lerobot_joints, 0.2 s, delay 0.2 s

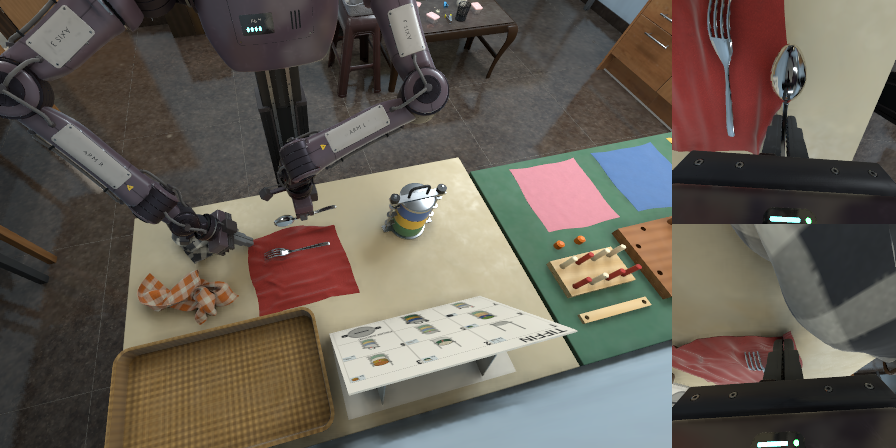R joints 64 57 -122 95 -19 12 -148, 356 -186 22, 0 57 -82, -100 0 -1, 1. L joints 59 12 -101 90 -73 -31 78, 324 -14 54, 0 0 -100, -100 -2 0, 6. Torso joints 849. Base. Camera 827 -47 844, -49 13 -86, 24 97 1
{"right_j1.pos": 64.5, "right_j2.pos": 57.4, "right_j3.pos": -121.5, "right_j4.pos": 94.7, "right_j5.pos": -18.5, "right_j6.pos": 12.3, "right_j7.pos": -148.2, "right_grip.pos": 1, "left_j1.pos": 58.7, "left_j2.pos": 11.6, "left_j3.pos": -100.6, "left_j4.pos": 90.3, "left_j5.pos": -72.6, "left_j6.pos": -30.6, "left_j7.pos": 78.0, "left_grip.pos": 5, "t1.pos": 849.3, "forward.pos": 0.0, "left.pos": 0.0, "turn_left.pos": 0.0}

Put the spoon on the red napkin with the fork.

{"right_j1.pos": 64.4, "right_j2.pos": 57.4, "right_j3.pos": -121.5, "right_j4.pos": 94.7, "right_j5.pos": -18.5, "right_j6.pos": 12.2, "right_j7.pos": -148.2, "right_grip.pos": 0, "left_j1.pos": 61.5, "left_j2.pos": 6.6, "left_j3.pos": -99.7, "left_j4.pos": 80.5, "left_j5.pos": -71.7, "left_j6.pos": -25.7, "left_j7.pos": 72.7, "left_grip.pos": 0, "t1.pos": 849.4, "forward.pos": 0.1, "left.pos": 0.0, "turn_left.pos": 0.0}
